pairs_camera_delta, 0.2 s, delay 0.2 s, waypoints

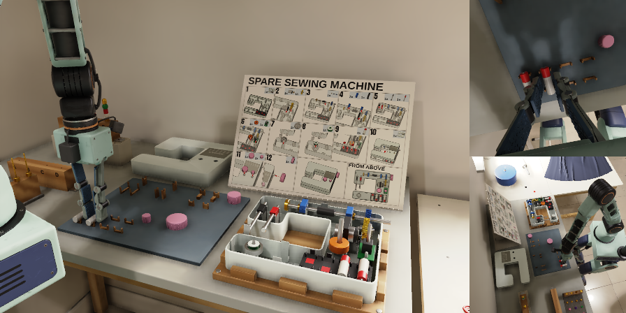R -301 114 837, 1 93 37, 93 13 -35, 21. Base. Camera 449, -2 -93 -37

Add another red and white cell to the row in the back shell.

position x=+0 y=+0 z=+0 rotation rx=-0.2 ry=-0.1 rz=+0.2 grip=-21
